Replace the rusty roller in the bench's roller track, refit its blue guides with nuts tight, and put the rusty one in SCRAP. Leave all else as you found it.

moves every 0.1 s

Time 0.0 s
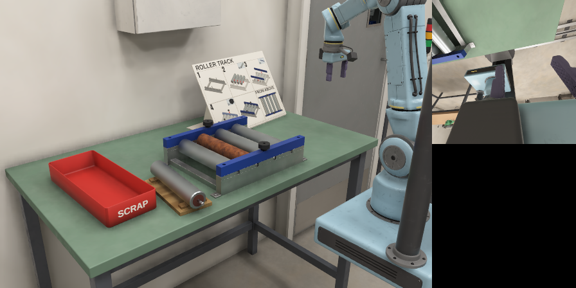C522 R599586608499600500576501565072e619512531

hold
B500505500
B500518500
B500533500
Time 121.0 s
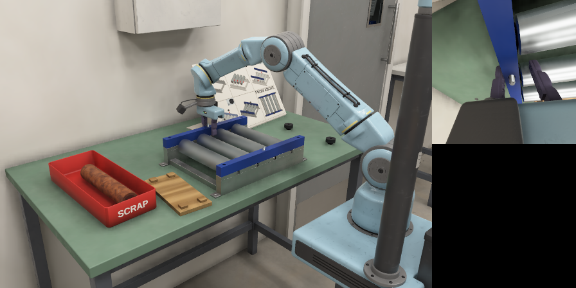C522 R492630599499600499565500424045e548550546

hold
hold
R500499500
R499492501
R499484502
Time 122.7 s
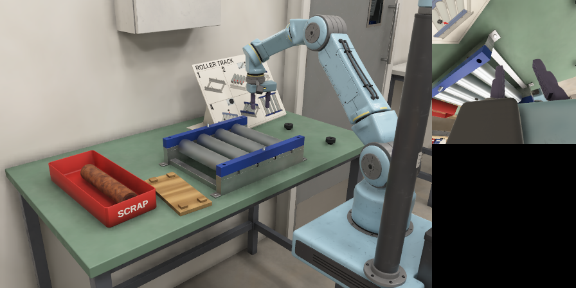C522 R540617627499600499593501537045e580540560

R553500530500460500500
R552501529500461500500
R552507529500461499500
R550515529500462499500
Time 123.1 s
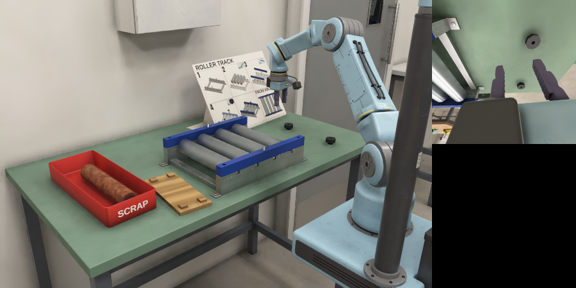C522 R563619640500600500556500583045e595542568

R538527522500471500500
R525534514500481500500
R512531507500490500500
R505523503
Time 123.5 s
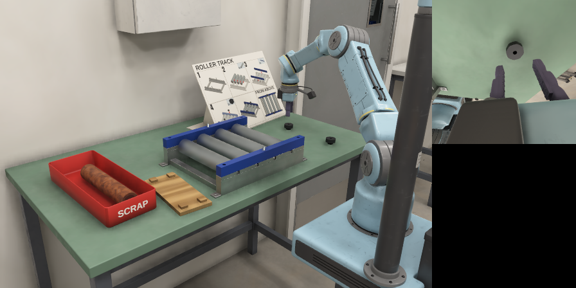C522 R573632645500600499534501594045e602549575

R501512500501499500500
R500504500
hold
hold
R500505500500500500503
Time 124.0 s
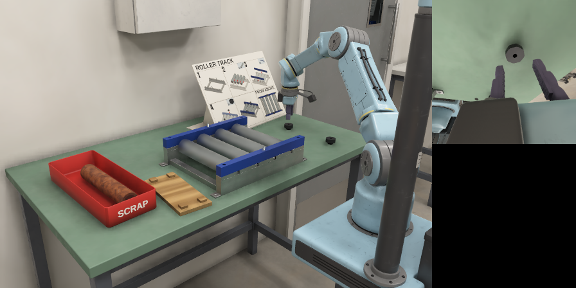C522 R573634645500600500534500594045e602550575

R500512501
R500520501
R500523501
R500520501
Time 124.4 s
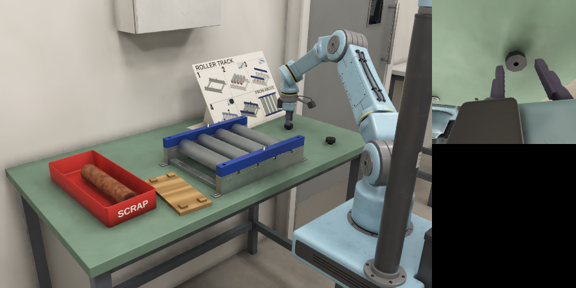C522 R573641646500600500534500594048e602554578

R501514502
R501507502
R500502501
hold
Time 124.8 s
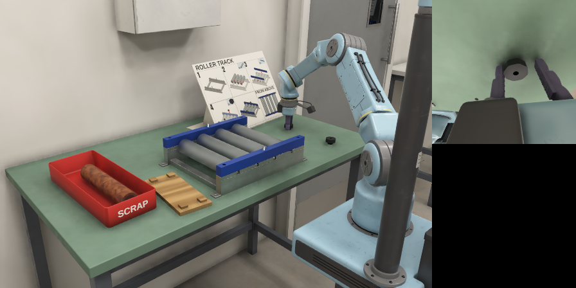C522 R573645646500600500534500594048e602556579

hold
R500500500500500500460
R500500500500500500460
R500500500500500500460
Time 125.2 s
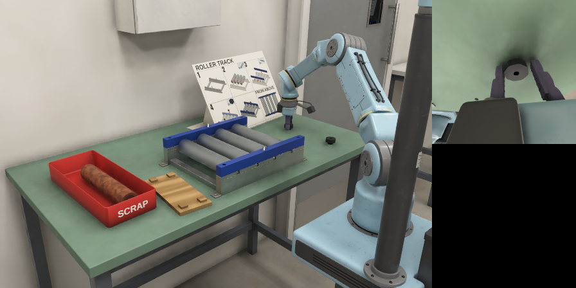C522 R573645646500600500534500594041e602556579

R500500500500500500464
hold
hold
R500498500
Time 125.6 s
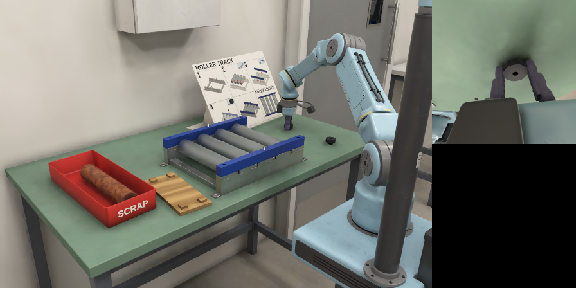C522 R573645646500600500534500594034e602556579

R500492500
R500484500
R499472499
R497462498500498500500
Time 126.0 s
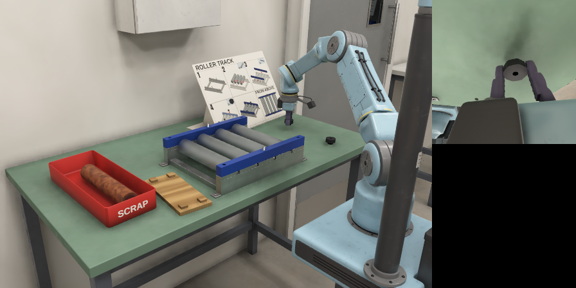C522 R573638646500600500534500594034e602553577

R493453496500494500500
R489451493499491499500
R481455488499485499500
R473464483500478500500
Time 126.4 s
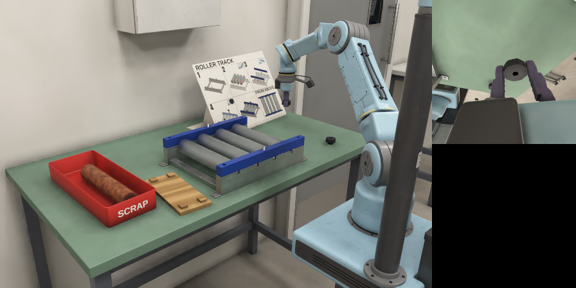C522 R568618643500600500519500598034e600545571

R465476478500471500500e494488488
R460488474499466500500
R457497472499464500500
R456499471499464500500
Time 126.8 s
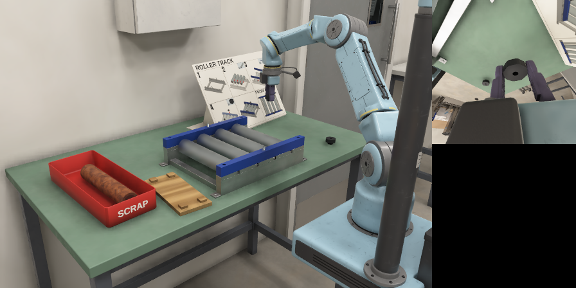C522 R551611632500600500471500596034e596540566

R457500472500464500500
R456500473500464500500
R456500472500464500500
R456500472499463500500
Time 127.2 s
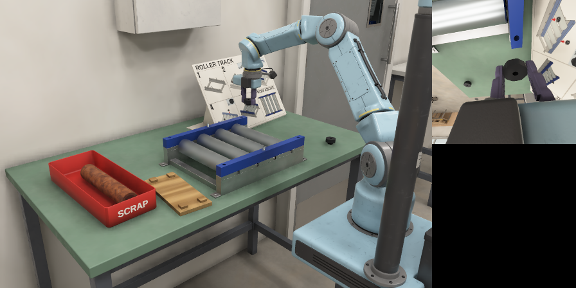C522 R532611620500600500425500566034e589540564

R457500472499464499500
R455500472500463499500
R456501472500464500500
R458501473499465500500
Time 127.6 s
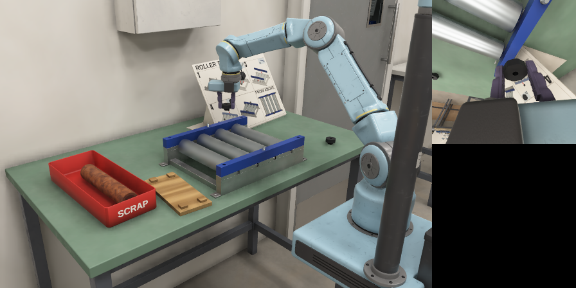C522 R513611607500600500401500517034e579543562

R462503476499469500500
R468506480500474500500e483511501
R479508486500482500500
R489509493500490500500
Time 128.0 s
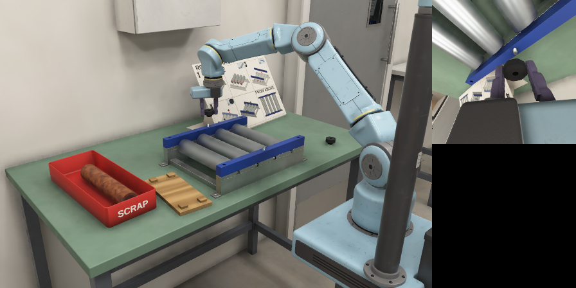C522 R499614599500600500402500478034e571547562

R495505497
hold
R500500500
hold
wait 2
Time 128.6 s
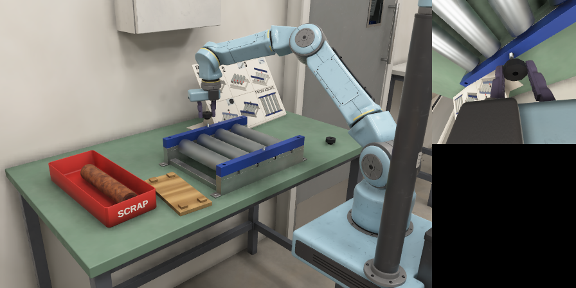C522 R498615598500600500403500475034e570548563

R501506500
R502511500
R502512501
R501509501
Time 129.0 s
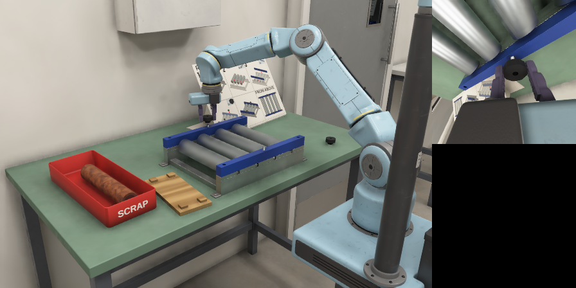C522 R499619598500600500403500475034e570549564

R500509500
R500508499500503500500
R500505497500520501500e495494492
R500502495500539500500
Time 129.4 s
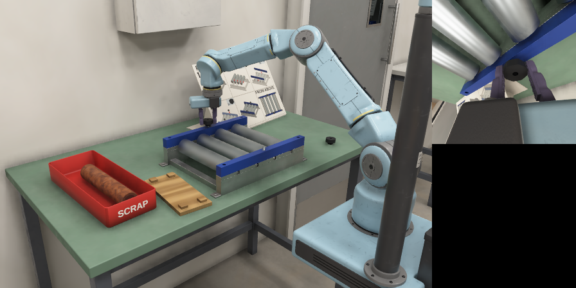C522 R499621598500600500402500480034e570548563

R499502493501548500500
R498502494501550501500
R496502494501551501500
R495502495501551501500
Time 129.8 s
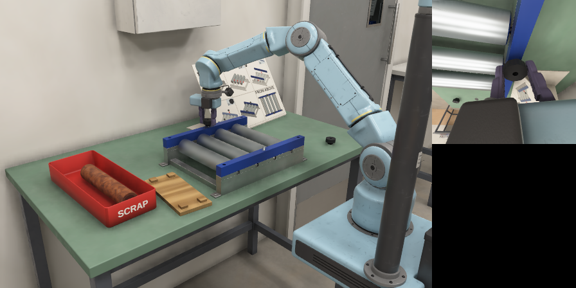C522 R498621594500600500418500557034e566545558

R494501496501552501500
R493501497501553501500
R493501498502555501500
R493501500502554501500
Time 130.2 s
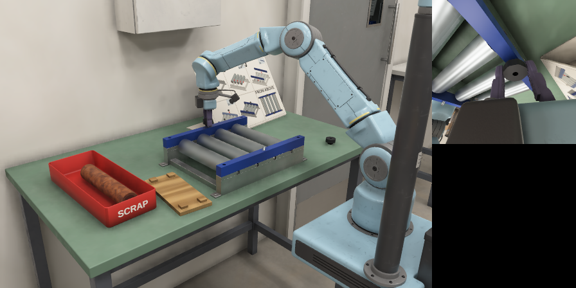C522 R495622593500600499483501599034e562544553

R493501502502554501500
R493501504501557501500
R494500505501558500500
R495500506501557500500
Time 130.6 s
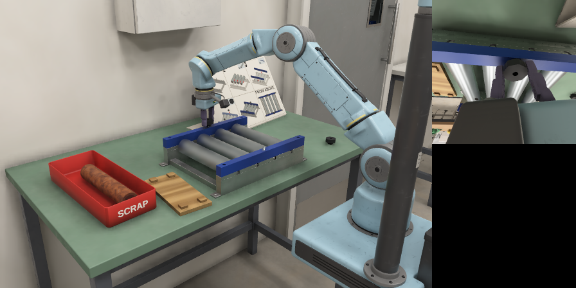C522 R492622594500600499560501580034e556545549

R496500508502558500500
R498500509502557500500
R500500509501557500500
R502500509501557500500
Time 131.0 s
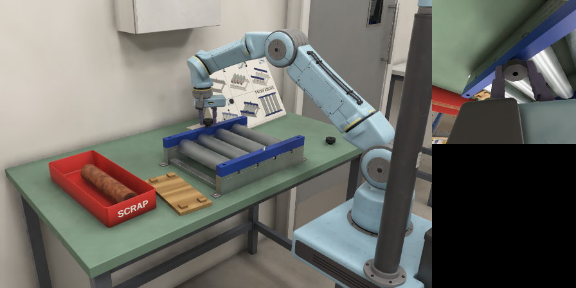C522 R490622597500600499600500505034e550548546

R503500509501556500500
R505499508501557500500e495502496
R507499507501557500500
R508499506502557500500
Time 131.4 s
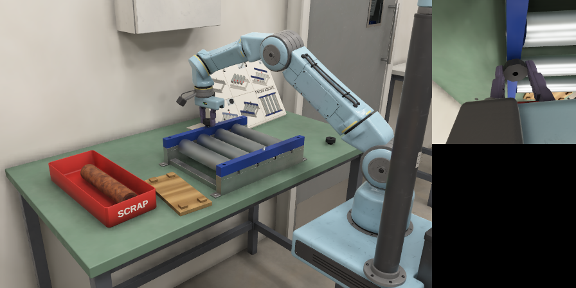C522 R491622600500600499570499428034e547549544

R509499504502557500500
R510499503502557500500
R510499501501557500500
R510499499502556500500
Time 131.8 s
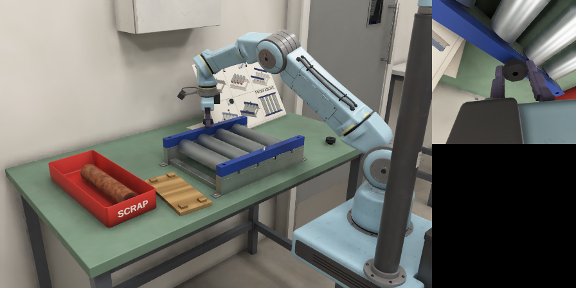C522 R495622601500600499491499400034e544549539

R507499499502537500500
R504499500501515500500
hold
R502499501501500499500
hold
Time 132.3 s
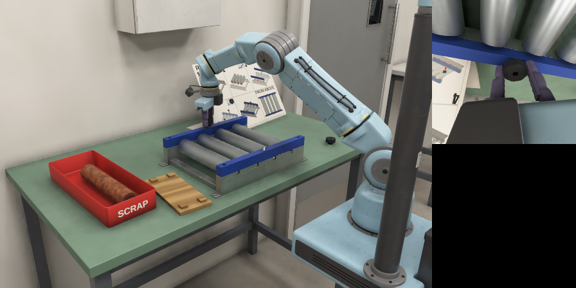C522 R496622601500600499459499409034e543548537

R502499501501500500510
R501498502501496499500
R501498504501490499500
R496500503500473499500
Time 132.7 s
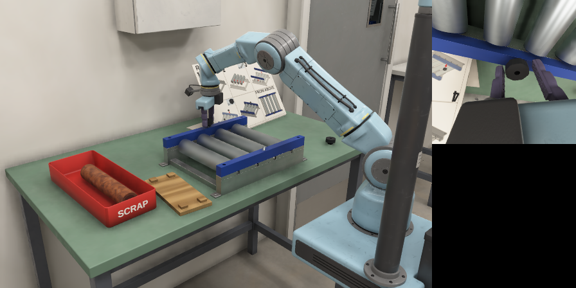C522 R496621602500600500465500406044e543548537

R492500503500454500500
R490500501500444500500
R490500498500443499500
R490500495499442499500
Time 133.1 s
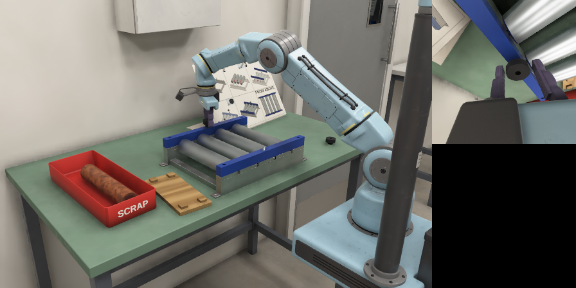C522 R493622602500600500539500408044e546549542

R491500494499442499500
R494500493500443499500
R495500491500443500500
R497500490499442499500
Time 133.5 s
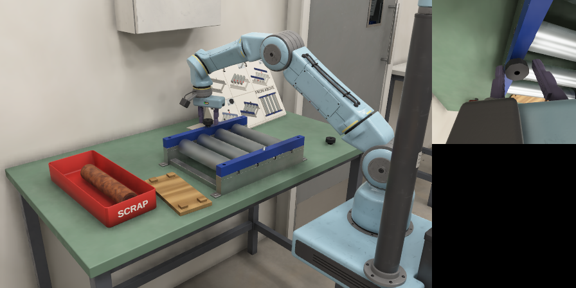C522 R490621599500600500595500470044e548549545

R499500490499442499500
R501500489499443499500
R504500490500442500500
R506500492500443500500e516493508
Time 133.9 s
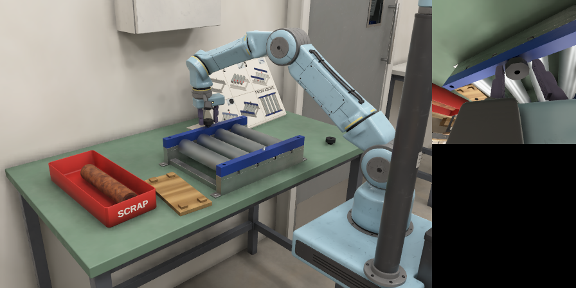C522 R490622594500600500584500554044e553546547

R508500493500443499500e516494509
R508500495500444499500
R509500496499445499500
R510501499499444499500
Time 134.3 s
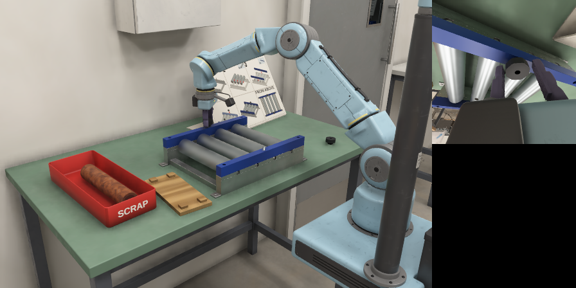C522 R494621592500600500515500599044e560544550

R510500501499445499500
R509500503500447499500
R508500505500447500500
R507501506499448499500
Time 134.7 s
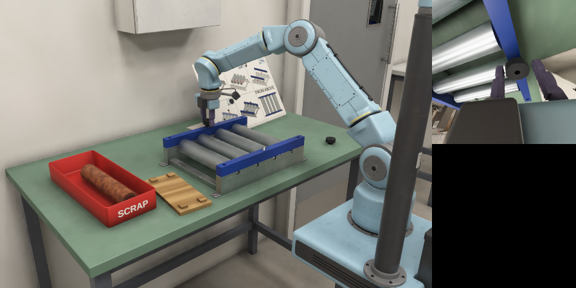C522 R498621593500600500439500579044e565543555

R506500507499449499500
R504500507499450499500
R501500508500450500500
R498500508499452500500e505510514
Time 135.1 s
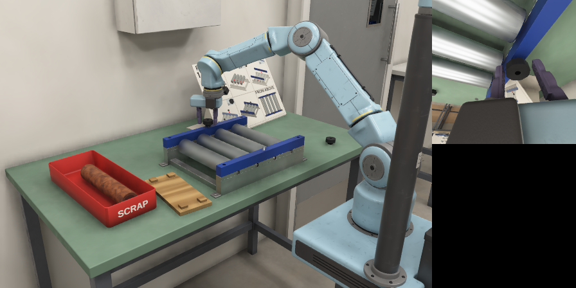C522 R499621596500600500403500524044e569546560

R499500506499468499500e503508510
R500500503500487500500
R499500499500497500500
hold
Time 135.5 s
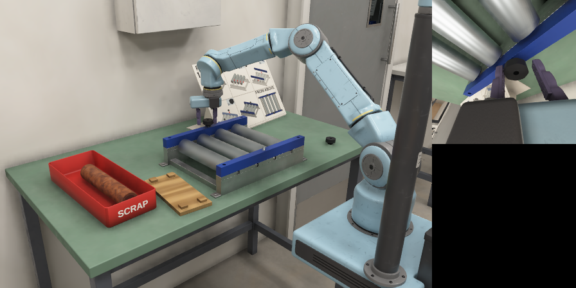C522 R499621598500600500401500485044e569548562

hold
R500500500500506500460
R499500499500513500460
R499500496501527501460
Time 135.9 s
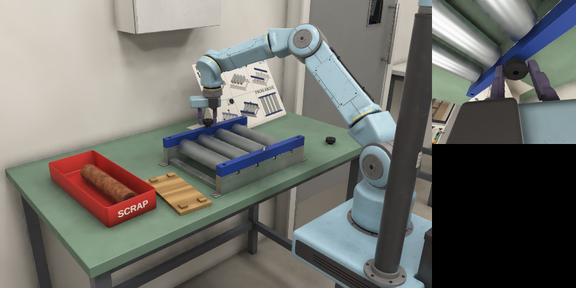C522 R499621598500600500400500494035e569548562

R499500493501541501465
R498500493500549501500
R496500493500551501500
R495500494501552501500
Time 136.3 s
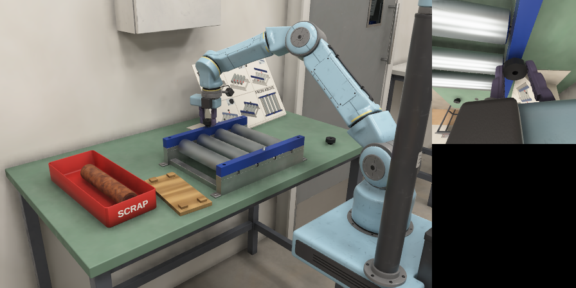C522 R498622595500600499419501558034e566545557

R494500495501553501500
R493500496501553501500
R492500498502553501500
R492500499502554501500
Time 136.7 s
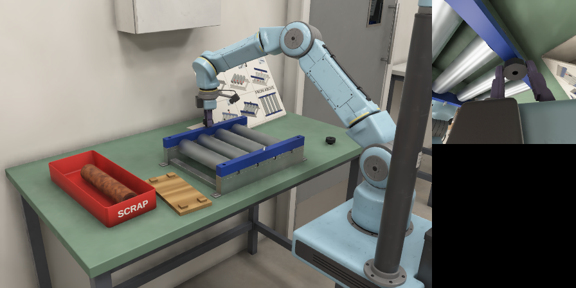C522 R495622593501600499485501599034e561544552

R492499501502554501500
R492499503502556501500e489503492
R493499505502557501500e489504493
R494499507502556500500e487504492
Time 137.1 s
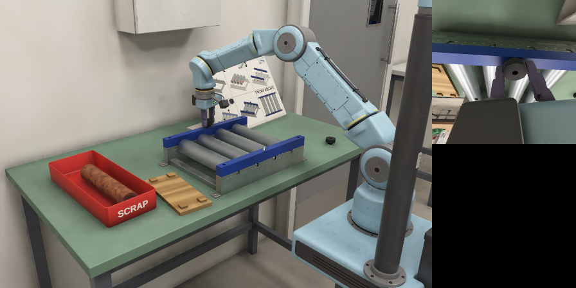C522 R492622593500600499563501578034e556545549

R495499508502556500500e487504492
R497499509502556500500
R499499510502556500500
R501499510502557500500
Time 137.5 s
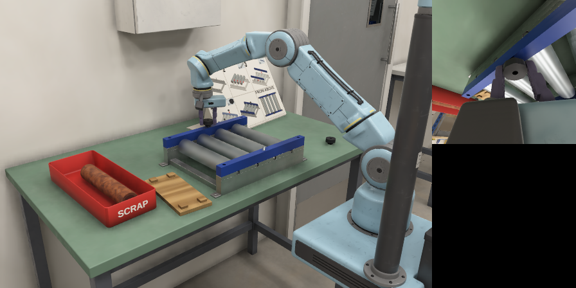C522 R490622596499600499599501515034e551547546

R503499510501557500500
R505499509501557500500
R507499508501557500500
R508499507501556500500
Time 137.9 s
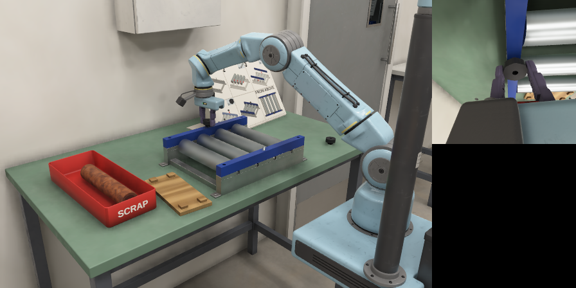C522 R491622600500600499569500428034e547549543

R509498505501556500500
R510498504501556500500
R511498502501557500500
R511498500501557500500
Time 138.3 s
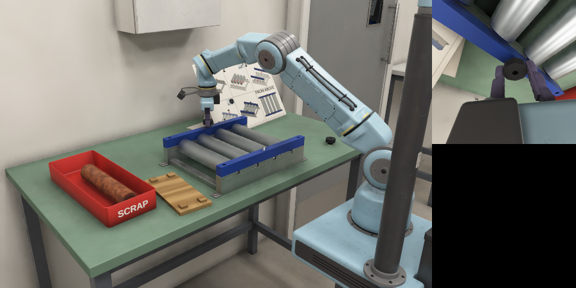C522 R494622601500600499492499400034e544549539

R510498498501551500500
R507498499501530499500
R504498500501510499500
hold
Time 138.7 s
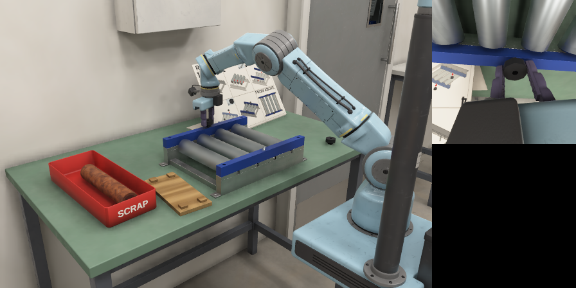C522 R496622601499600499446499416034e542549536

hold
R503498502501494499510
R502498504501486499500
R498499504500469499500
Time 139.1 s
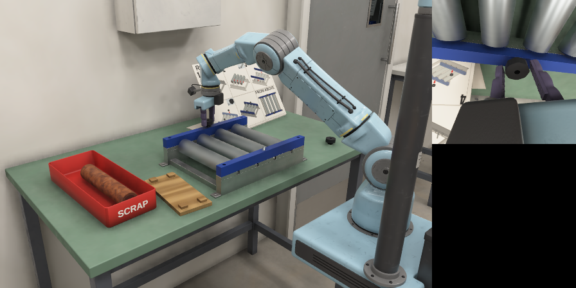C522 R497621601500600500454500411044e543549536

R492502503500453499500
R490501501500446499500
R490500499500443499500
R491500497499442500500
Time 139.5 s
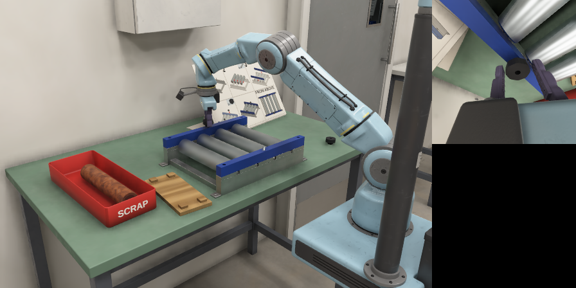C522 R493622602500600501528500404044e545550541

R492500495499442499500e509500512
R492500493500441499500
R493500492500442499500
R496501490499442499500
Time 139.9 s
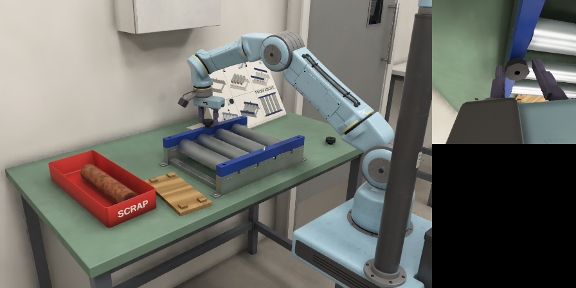C522 R490622599500600501592500460044e548549545

R499501489499441499500
R501500490499441500500
R503499490499441500500
R505500491500442499500
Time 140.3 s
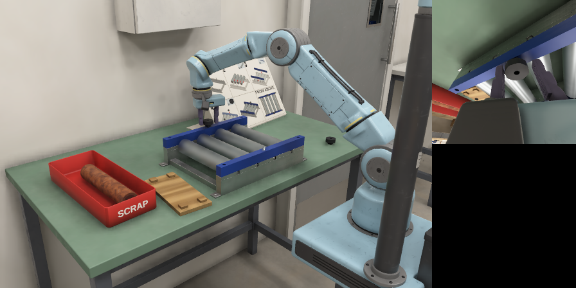C522 R490622595500600500593500537044e553547547

R506500492500444499500
R508500494500444499500
R509500496499444499500
R509500497499444499500
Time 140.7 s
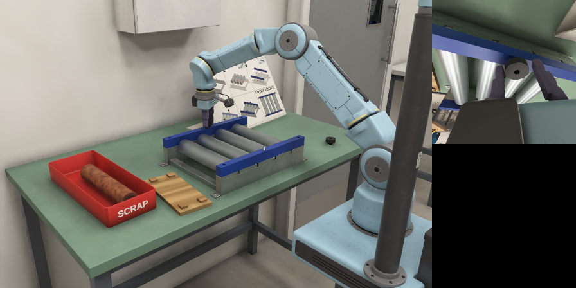C522 R493622592500600500523500597044e559544550

R509501500499446499500
R509500502500447500500
R509500504500448500500e515501514
R508500505499449499500
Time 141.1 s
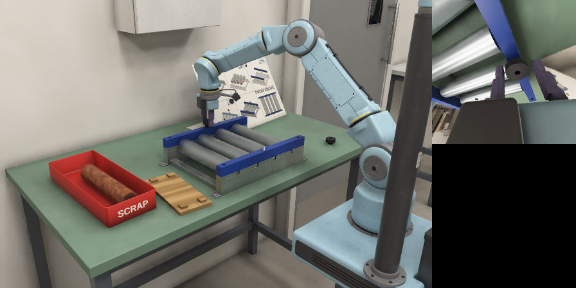C522 R497622593500600500446500584044e565543555

R506501507499449499500
R504500507500449499500
R503499508500450499500
R500500508499451499500
